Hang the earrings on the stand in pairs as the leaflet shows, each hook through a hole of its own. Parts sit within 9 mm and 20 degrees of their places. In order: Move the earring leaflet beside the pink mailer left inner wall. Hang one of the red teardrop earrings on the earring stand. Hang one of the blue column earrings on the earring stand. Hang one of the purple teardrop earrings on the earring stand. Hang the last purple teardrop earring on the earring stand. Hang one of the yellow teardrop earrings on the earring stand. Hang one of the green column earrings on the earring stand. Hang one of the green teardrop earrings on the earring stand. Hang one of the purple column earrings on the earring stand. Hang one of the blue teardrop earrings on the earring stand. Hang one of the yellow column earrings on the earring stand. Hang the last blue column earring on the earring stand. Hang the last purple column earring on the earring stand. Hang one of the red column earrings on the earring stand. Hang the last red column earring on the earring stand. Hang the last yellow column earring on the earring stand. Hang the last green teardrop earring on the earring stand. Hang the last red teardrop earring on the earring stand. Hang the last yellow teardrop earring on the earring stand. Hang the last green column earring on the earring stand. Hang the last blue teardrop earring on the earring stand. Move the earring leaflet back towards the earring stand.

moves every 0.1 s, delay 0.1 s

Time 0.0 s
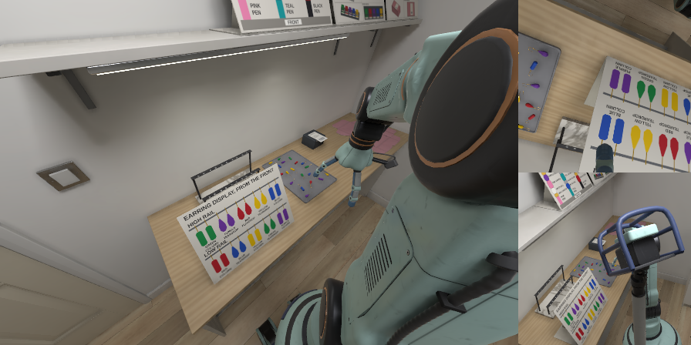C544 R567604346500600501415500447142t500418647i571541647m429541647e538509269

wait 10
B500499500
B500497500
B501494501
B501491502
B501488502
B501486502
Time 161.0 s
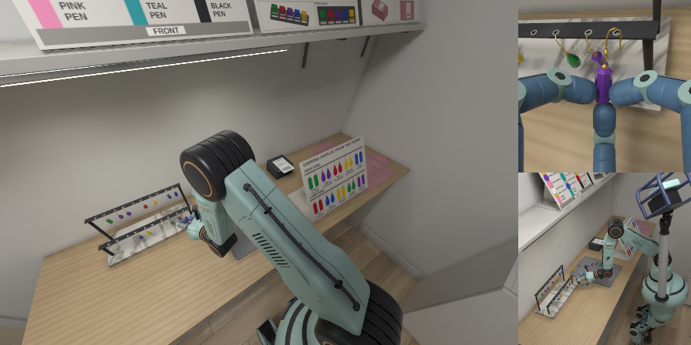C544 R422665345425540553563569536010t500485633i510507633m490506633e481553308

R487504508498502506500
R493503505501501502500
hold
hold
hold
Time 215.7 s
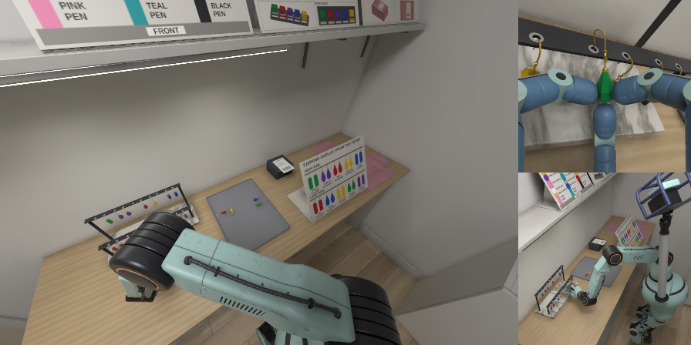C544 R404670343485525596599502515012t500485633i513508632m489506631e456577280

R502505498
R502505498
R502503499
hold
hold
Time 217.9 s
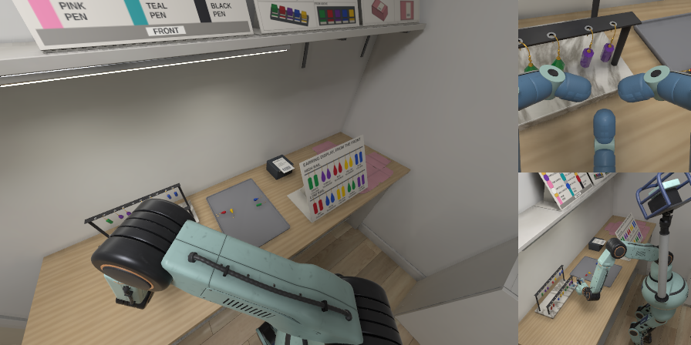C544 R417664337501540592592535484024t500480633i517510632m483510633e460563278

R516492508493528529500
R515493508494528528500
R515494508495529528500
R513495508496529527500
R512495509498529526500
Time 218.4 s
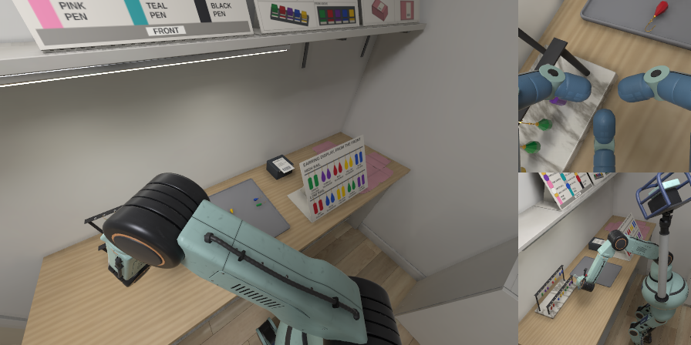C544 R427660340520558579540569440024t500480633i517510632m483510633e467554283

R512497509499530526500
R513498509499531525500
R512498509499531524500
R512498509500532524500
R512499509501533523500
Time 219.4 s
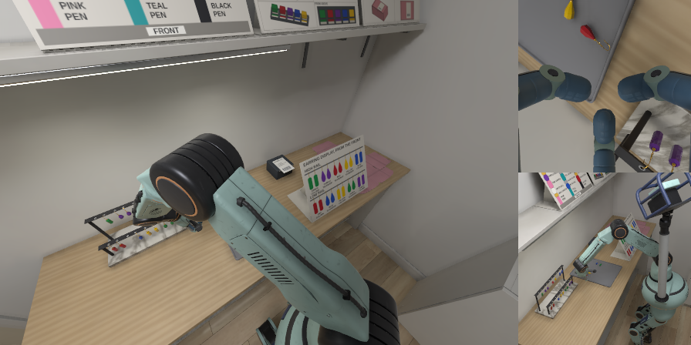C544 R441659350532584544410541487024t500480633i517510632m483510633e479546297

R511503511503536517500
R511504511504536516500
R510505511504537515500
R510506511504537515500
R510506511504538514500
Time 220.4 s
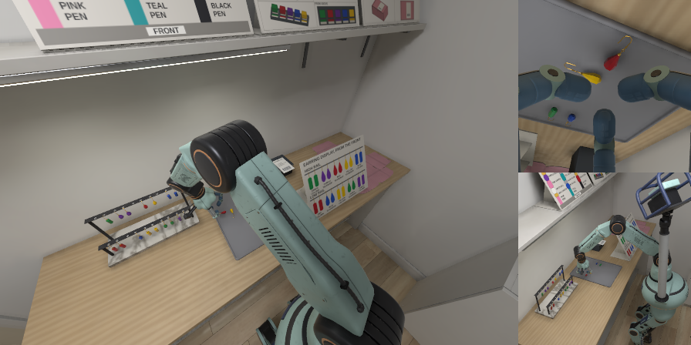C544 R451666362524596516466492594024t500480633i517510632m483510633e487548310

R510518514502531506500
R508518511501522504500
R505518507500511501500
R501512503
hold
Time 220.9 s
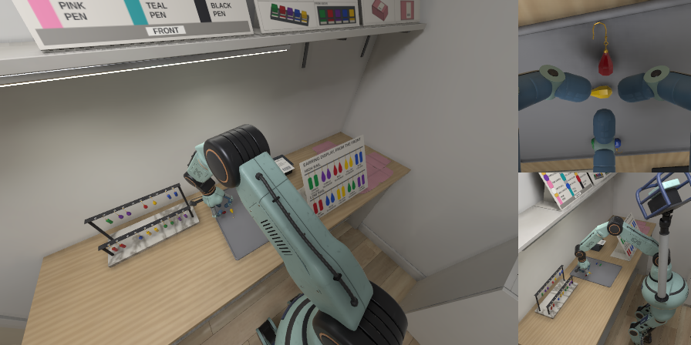C544 R456676368521597507516489598024t500480633i517510632m483510633e488556318

R500500500
hold
hold
R501506502496486505500
R501512503493472510500
R501514504491467513500
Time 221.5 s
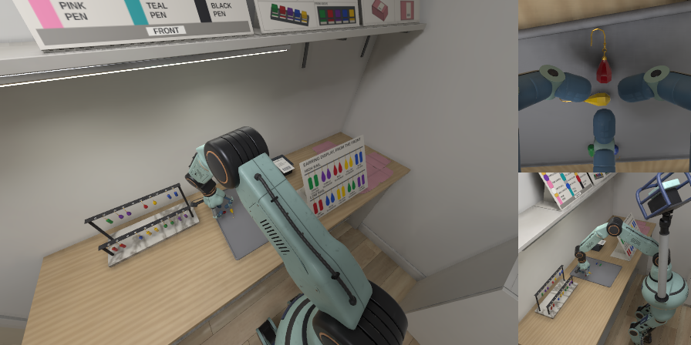C544 R456677368518598507508491599024t500480633i517510632m483510633e489555319

R500512503492470512500
R500511502495481508500
R500509501
R499505503
R498501506
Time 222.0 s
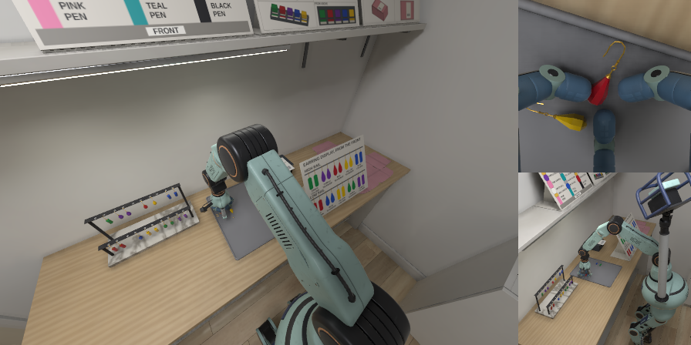C544 R456684370500600500468500595024t500480633i517510632m483510633e493558323

R497499508
R497500508
R497500509
R497500508
R497500508
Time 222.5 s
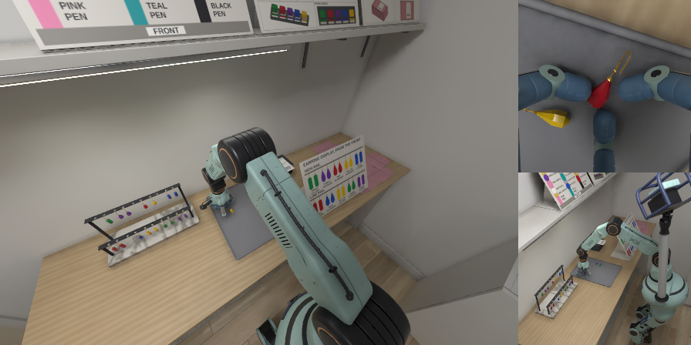C544 R454684374500600500468500595024t500480633i517510632m483510633e493560325

R497499507
R499492503
R501485498501502499500
R501484496502514497500
R500488495503526495500
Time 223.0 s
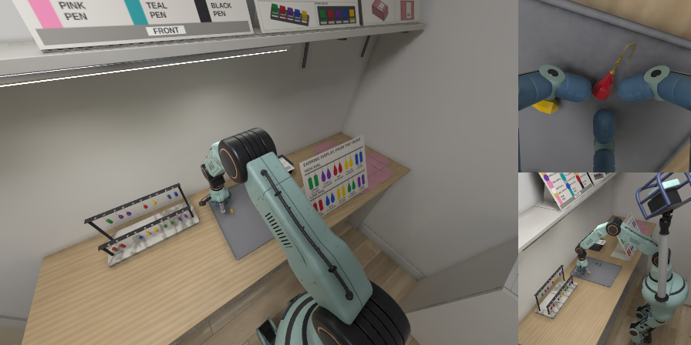C544 R454681376500600500469500595024t500480633i517510632m483510633e493559324

R499490496504531494500
R499491496504530495500
R500494498503519497500
R501498500501506499500
R500500500
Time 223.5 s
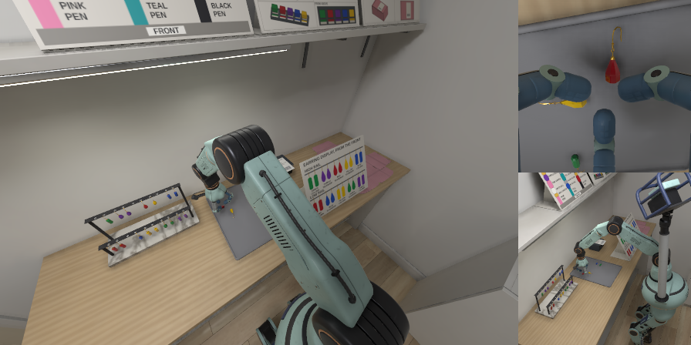C544 R454675374509599504515495599024t500480633i517510632m483510633e491556321

hold
hold
hold
R504509505497498505500
R507517509496496510500
R505519508497497508500
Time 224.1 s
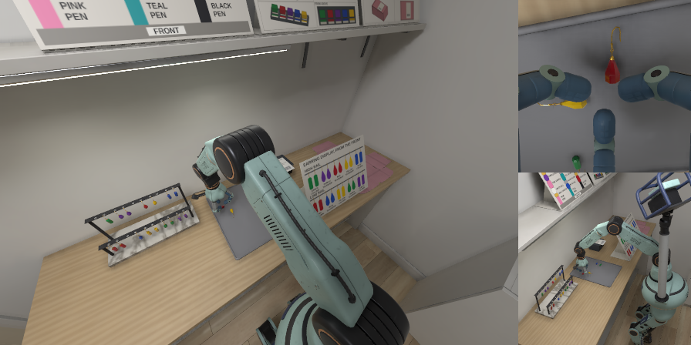C544 R454677375507600502515497599024t500480633i517510632m483510633e492557323

R501515503
R499511500
R500506500
hold
hold
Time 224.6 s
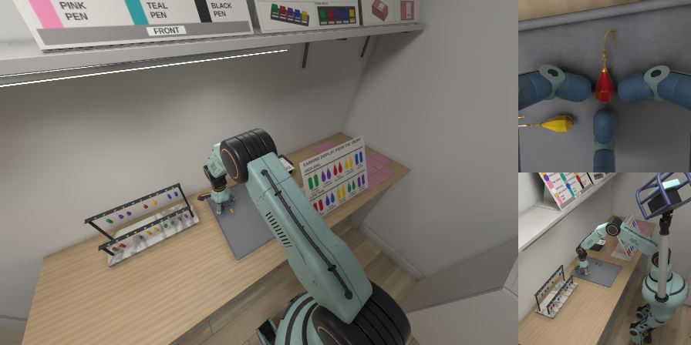C544 R455684377500600500512500599024t500480633i517510632m483510633e494561326

hold
Rt500505500i496498500m504498500
hold
Rt500505500i496498500m505498500
Rt500501499i498499499m502499499
Rt500501499i498498498m502499498
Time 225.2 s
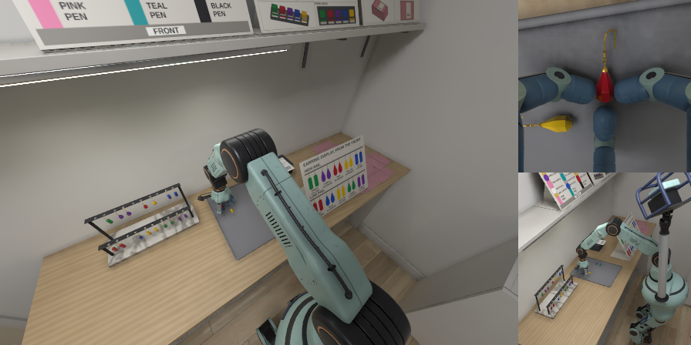C544 R455684377500600500512500599016t500485633i514508633m486508633e494561326

R500501500t500501499i497498498m502498498
Ri498498499
R500500500
Rt500502499m501500500
R500498499
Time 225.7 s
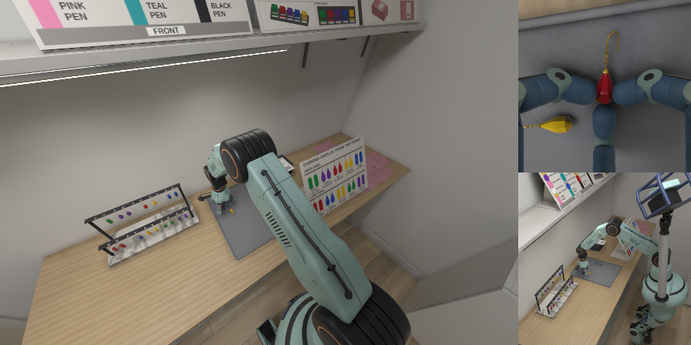C544 R455684377500600500512500599012t500485632i513508632m489506631e494561326

R497488497501500501500
R492476493502503503500
R482467483502515507500
R473465475502526511500
R470470473501533514500
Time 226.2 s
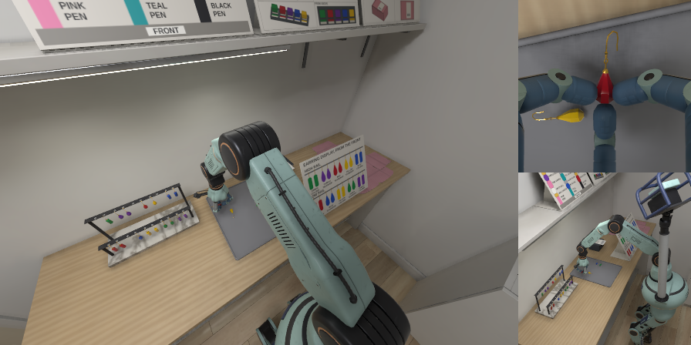C544 R449673371492600503528499596012t500485632i513508632m489506631e495549318

R469476473499537516500
R468480474498538516500
R467481474498536517500
R461481472503525518500
R453479469509514519500
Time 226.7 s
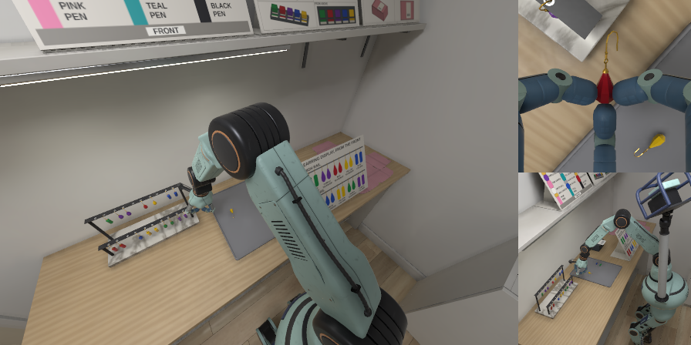C544 R433661358471595514577514563012t500485632i513508632m489506631e496539308

R447478468514503520500
R445479471517498519500
R443481475512503522500
R442484479504511527500
R445488486495518530500
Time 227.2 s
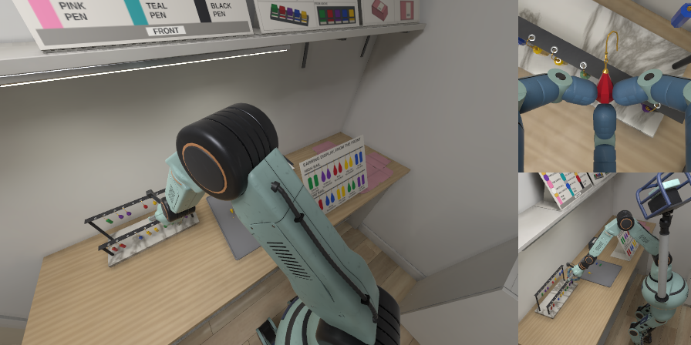C544 R404649344442572538576530558012t500485632i513508632m489506631e489536295

R452493494489521529500
R459498501489517524500
R467502507493511517500
R476505509497506510500
R485505509
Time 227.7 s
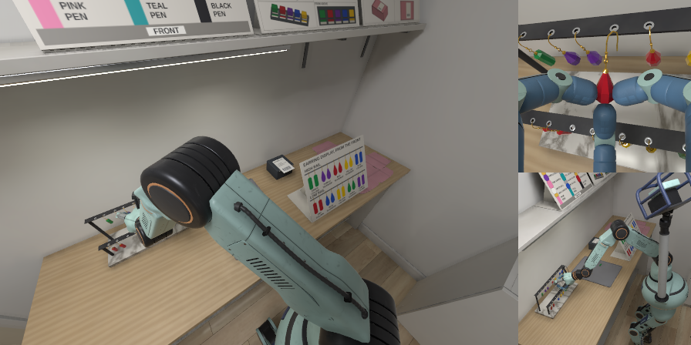C544 R379645341428548550566570528012t500485632i513508632m489506631e476547292

R493503506
R499502502500500501500i499497499
hold
R500500500
hold
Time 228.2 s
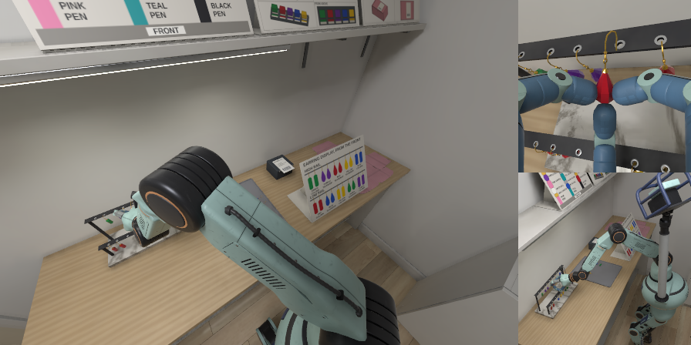C544 R375647344427545552564573526012t500485632i513508632m489506631e473551293

hold
R500500503
R500500505
R499501504
R498503502
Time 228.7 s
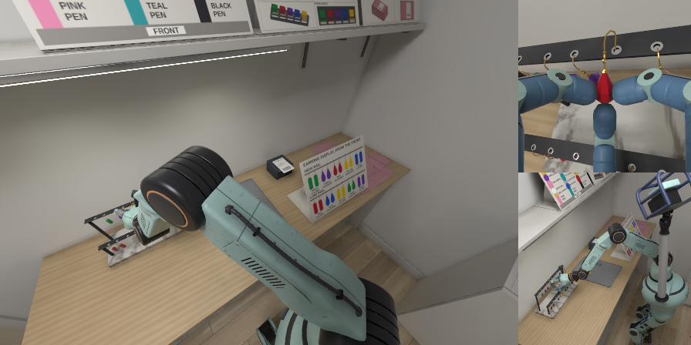C544 R375647345427545551564572526012t500485632i513508632m489506631e473551294

R497503501
R498503501
hold
hold
hold
R500502499
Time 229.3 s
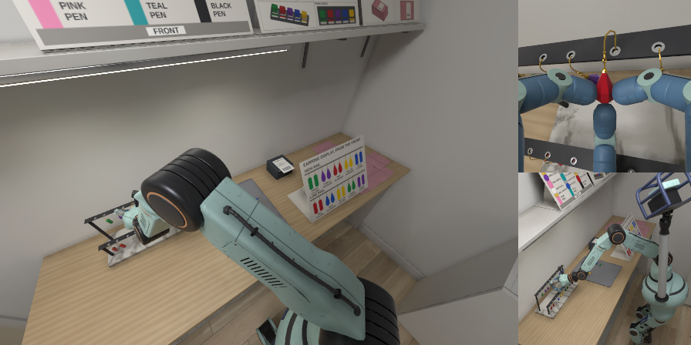C544 R374648346427545551564573526012t500485632i513508632m489506631e473552294

R500505497
R500506497
R501504498
R501502499
hold
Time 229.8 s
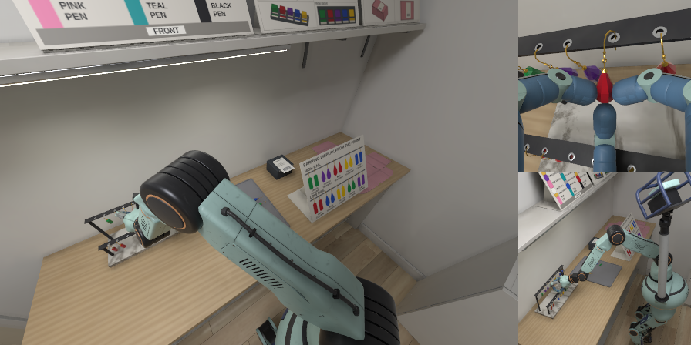C544 R375650345427545551564573526012t500485632i513508632m489506631e472553294

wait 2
Rt500501500i499499500
Rt500500499i499500500
Rt500498500i502501500m498501500
Rt500495500i504502500m496502500
Rt500496500
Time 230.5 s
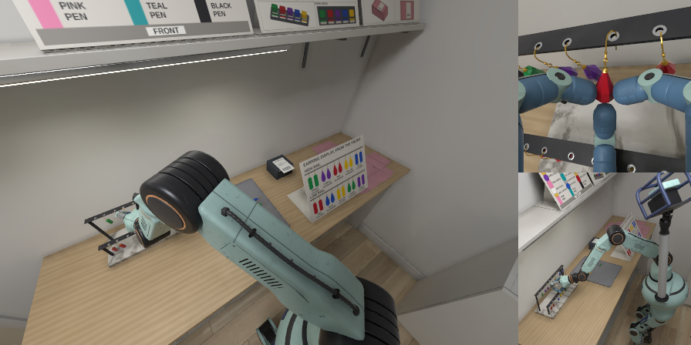C544 R374650345427545551564573526013t500484632i513508633m489506631e472554294

Rm496502501
Rt500499500m497502501
hold
R506498497501499498500m498501501
R518496492502498495500
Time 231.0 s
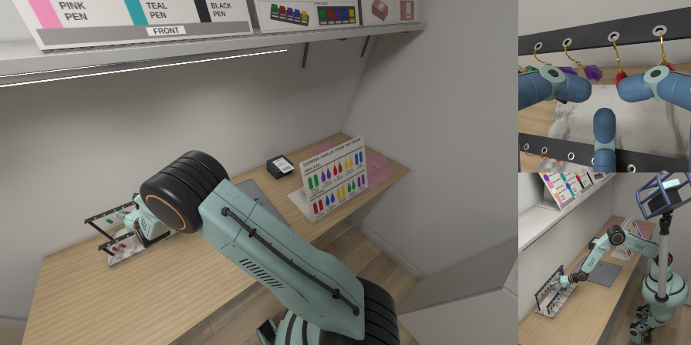C544 R374650345427545551564573526022t500480632i517510633m484509632e472554294

R530496491506493489500
R538498495514485480500
R539501499520479475500
R535504503522476474500
R531505505523475474500
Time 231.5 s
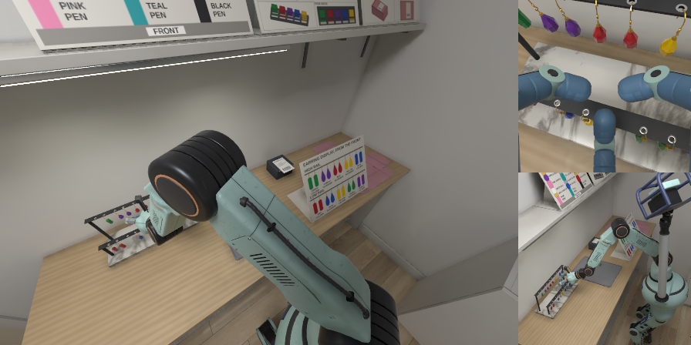C544 R390649341431555547572546552023t500480632i517510633m483510632e480543294

R528505506523474475500
R526506505522474475500
R524506506521474476500
R530507509517473475500
R539508513512475474500
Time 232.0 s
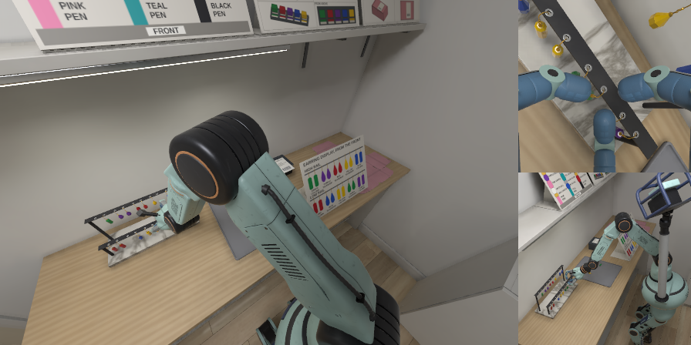C544 R406653344439568541543485589023t500480632i517510633m483510632e487537297

R549511518503483475500
R555514522491496478500
R557515525486500479500
R554514526488492479500
R543512522494480481500
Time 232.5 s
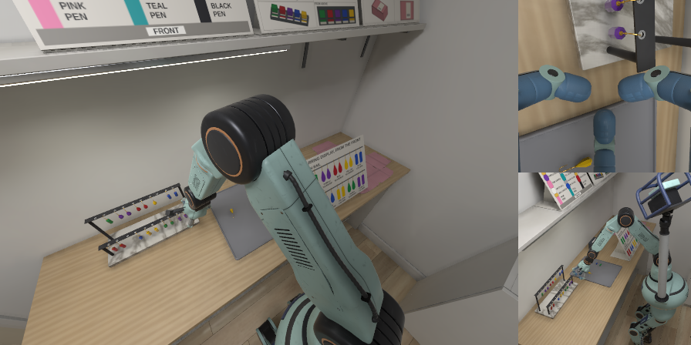C544 R436661355467591523506477597023t500480632i517510633m483510632e498535306

R530508516500469484500
R520506511503463487500
R516505509503460488500
R516506509503460489500
R516506510503460490500
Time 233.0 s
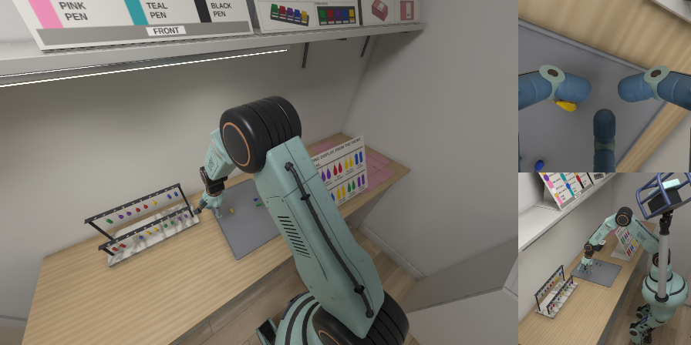C544 R450665361483598510448482583023t500480632i517510633m483510632e500538311

R516507510501459491500
R517508510500459491500
R519510511499462492500
R520514512498466493500
R516516510498477494500
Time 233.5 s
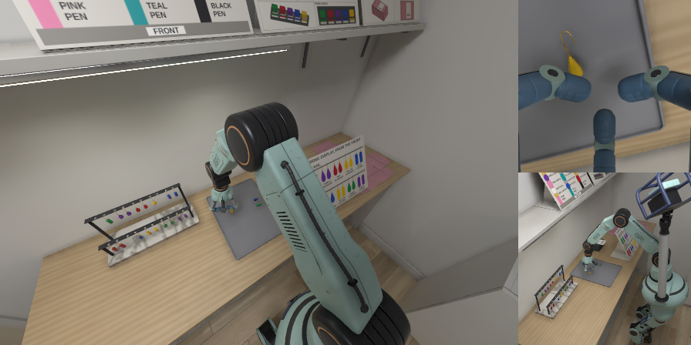C544 R462670367496600502402495517023t500480632i517510633m483510632e500545319

R510515507499491496500
R505511503
hold
hold
R500500500
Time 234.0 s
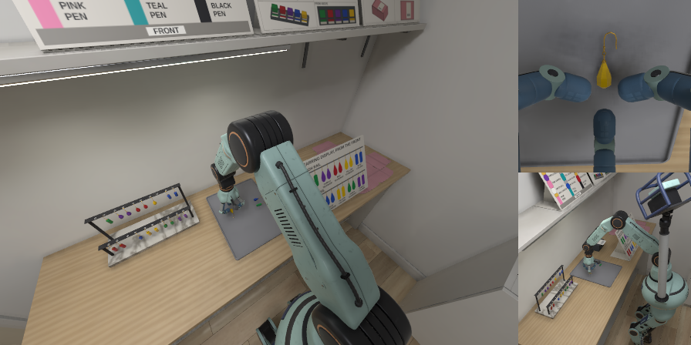C544 R466676370500600500400500503023t500480632i517510633m483510632e500548321

hold
R499504503499501500500
R496512508
R495517508500501500500
R497517504
